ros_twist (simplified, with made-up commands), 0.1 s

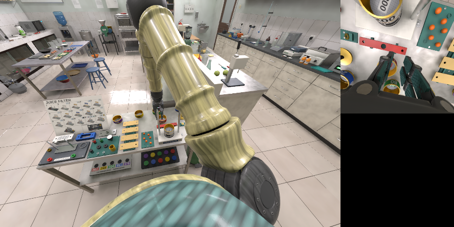R 675 -419 128, -1 0 -100, 55 84 -1, 27. Base. Head -41 44. Camera 112 -55 802, 55 -47 -70, -65 -76 0

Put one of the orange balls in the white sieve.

twist: {linear: {x: 0.091, y: 0.140, z: -0.076}, angular: {x: -0.01, y: 0.00, z: -0.20}}
gripper: {position: 0.027}
cmd_vel: {linear: {x: 0.000, y: 0.000}, angular: {z: 0.00}}
head: {pan: 0.00, tilt: 0.00}
